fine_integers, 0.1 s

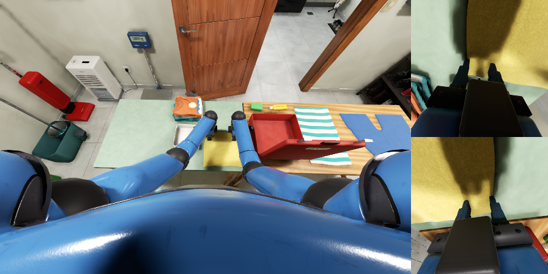R 533 -198 839, 0 -7 -100, 100 0 0, 45. L 536 -28 839, 0 0 -100, -100 0 0, 45. Base. Head 0 63. Camera 93 0 1692, 45 0 -89, 0 -100 0
53256,-19755,83931,21907,21844,-732,4541,53550,-2783,83894,-22206,22181,59,4513,0,0,0,-15,11010

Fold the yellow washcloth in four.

53276,-19759,83495,21907,21844,-727,4541,53569,-2786,83460,-22208,22182,46,4513,-6,-11,-2,2,11008
